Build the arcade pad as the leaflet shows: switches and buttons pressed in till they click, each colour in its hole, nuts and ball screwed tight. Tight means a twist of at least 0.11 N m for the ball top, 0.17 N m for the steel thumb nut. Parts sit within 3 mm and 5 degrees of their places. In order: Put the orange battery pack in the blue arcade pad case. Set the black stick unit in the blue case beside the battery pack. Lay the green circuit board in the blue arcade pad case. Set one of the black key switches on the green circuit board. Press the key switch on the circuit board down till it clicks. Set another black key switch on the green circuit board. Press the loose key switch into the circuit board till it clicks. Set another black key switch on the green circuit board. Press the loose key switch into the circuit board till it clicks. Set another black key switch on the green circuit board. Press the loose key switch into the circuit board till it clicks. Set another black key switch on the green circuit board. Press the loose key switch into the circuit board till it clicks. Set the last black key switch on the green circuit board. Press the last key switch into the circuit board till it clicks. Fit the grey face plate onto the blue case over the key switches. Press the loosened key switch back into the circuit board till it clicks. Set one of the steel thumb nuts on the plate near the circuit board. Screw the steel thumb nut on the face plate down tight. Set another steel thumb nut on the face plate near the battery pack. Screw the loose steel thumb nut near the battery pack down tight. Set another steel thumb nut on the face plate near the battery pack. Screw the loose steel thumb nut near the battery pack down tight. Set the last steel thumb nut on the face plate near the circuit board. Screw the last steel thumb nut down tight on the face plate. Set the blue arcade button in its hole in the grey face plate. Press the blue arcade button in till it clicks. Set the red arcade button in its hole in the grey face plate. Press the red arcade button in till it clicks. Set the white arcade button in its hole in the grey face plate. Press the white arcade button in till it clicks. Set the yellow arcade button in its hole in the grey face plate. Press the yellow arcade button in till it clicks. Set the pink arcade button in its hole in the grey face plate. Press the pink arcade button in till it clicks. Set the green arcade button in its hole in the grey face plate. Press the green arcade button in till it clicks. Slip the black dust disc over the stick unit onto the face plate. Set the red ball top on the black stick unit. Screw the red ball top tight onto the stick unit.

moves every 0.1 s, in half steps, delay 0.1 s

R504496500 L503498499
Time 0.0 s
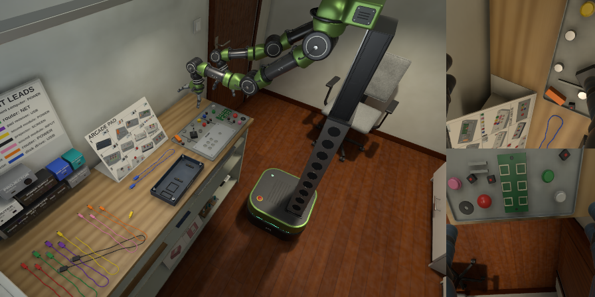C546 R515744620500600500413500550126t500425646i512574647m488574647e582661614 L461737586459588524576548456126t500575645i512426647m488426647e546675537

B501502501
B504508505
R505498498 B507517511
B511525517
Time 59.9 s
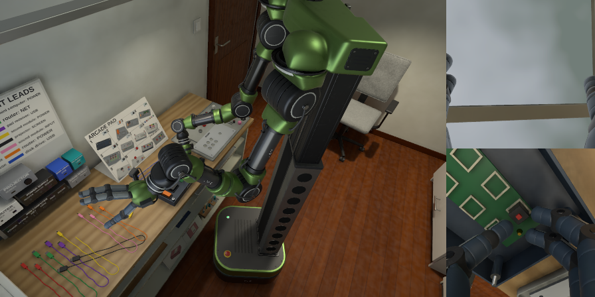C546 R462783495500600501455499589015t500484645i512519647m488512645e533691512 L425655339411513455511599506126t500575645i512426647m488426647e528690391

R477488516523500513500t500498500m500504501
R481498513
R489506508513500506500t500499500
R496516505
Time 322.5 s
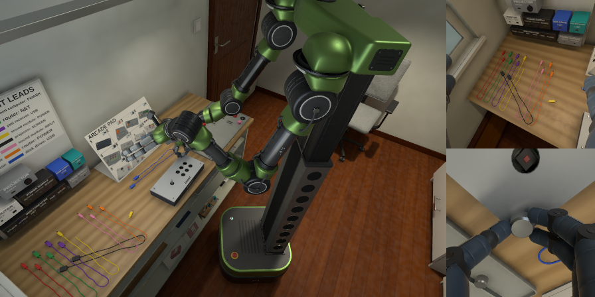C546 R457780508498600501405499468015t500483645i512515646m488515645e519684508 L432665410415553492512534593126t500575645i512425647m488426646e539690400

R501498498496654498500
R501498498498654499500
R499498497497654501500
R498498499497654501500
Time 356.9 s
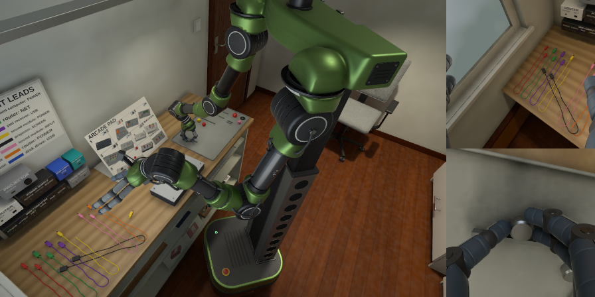C546 R462790550500600500403500526016t500482645i512511647m488518646e500687507 L422665362419553475494534594126t500575645i512425647m488426646e529690374

R502468496m500494498
R497446483500486500500i500495498m500493498
R489426462500464500500
R480428435500434500500t500507498
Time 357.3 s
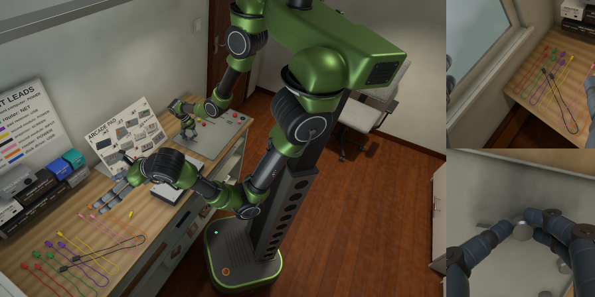C546 R461785548500600500403500522015t500483645i512511646m488519646e503688505 L422665362419553475494534594126t500575645i512425647m488426646e529690374

R470446408500410500500t500508498i500494498m500492498
R465468391500392500500t500509497i500493497m500491497
R461484382500382500500m500490497
R460490379500378500500
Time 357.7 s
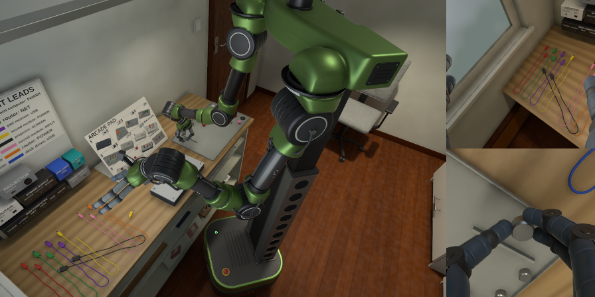C546 R456777535500600500403500475014t500483645i512510646m488519646e511691495 L422665362419553475493534594126t500575645i512425647m488426646e529690374

R460492379500378500500t500509497i500494498
R462492380500378500500
R461494382499378502500
R459494381499378502500
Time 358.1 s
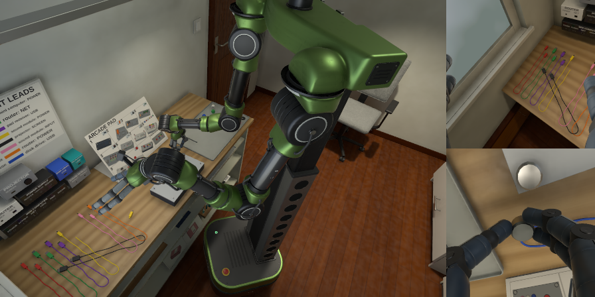C546 R450776516501600500439500421014t500483645i512510646m488519646e519693488 L422665362419553475493534594126t500575645i512425647m488426646e529690374

R459494381499380502500
R460494379499380502500
R459492381499378502500
R460494379497378501500
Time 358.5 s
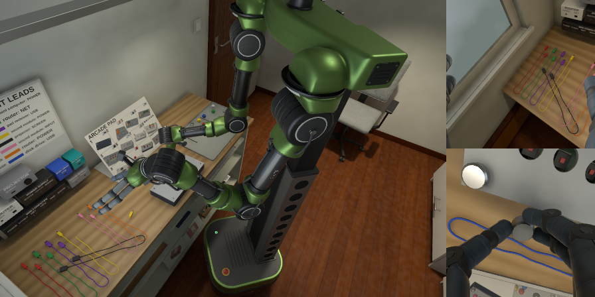C546 R443775497501600500501500400014t500483645i512510646m488519646e525693486 L422665362419553475493534594126t500575645i512425647m488426646e529690374

R457492380497378501500
R457492380497378501500
R457494380496378503500
R457494380498378504500
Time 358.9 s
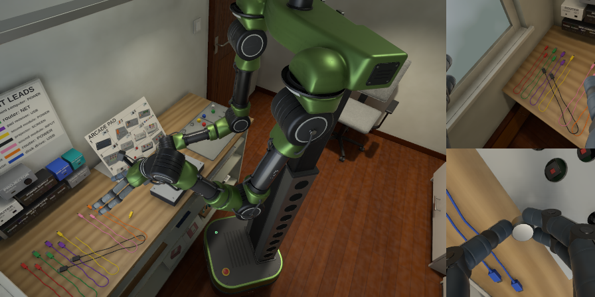C546 R437774478501600500563500422014t500483645i512510646m488519646e527693487 L422665362419553475493534594126t500575645i512425647m488426646e529690374

R457494380496380503500
R458492383496384503500
R461492391497390501500
R465492406496406503500
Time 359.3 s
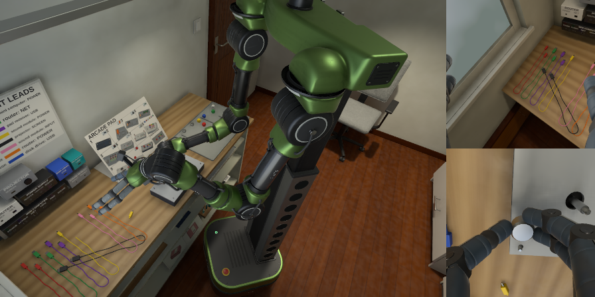C546 R430774459501600501597499477014t500483645i512510646m488519646e524693486 L422665362419553475493534594126t500575645i512425647m488426646e529690374

R471494426496424503500
R479496450496448503500
R489496473
Rm500489496
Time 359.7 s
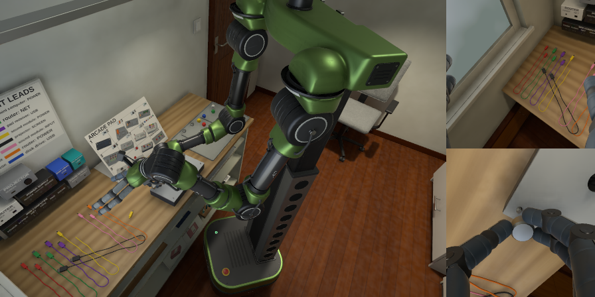C546 R426773448500600500599500517014t500483645i512510646m488519646e520693484 L422665362419553475493534594126t500575645i512425647m488426646e529690374

hold
hold
hold
hold
hold
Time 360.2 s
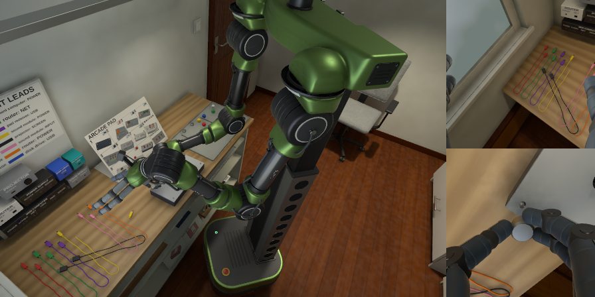C546 R425773447500600499598501520014t500483645i512510646m488518646e519693484 L422665362419553475494534594126t500575645i512425647m488426646e529690374

hold
R503500504
hold
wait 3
R500506509499500497500
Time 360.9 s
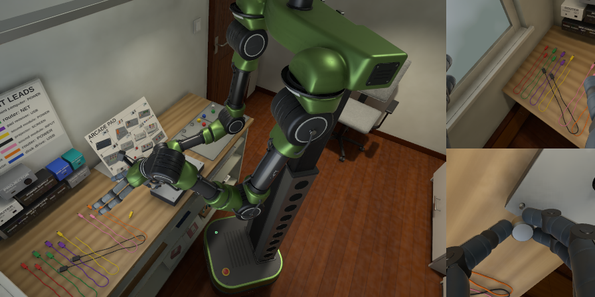C546 R426773447500600499598501520014t500483645i512510646m488518646e519693484 L422665362419553475493534594126t500575645i512425647m488426646e529690374

R499514517498500495500
R497520521499500493500
R499522517498500495500
R499518511
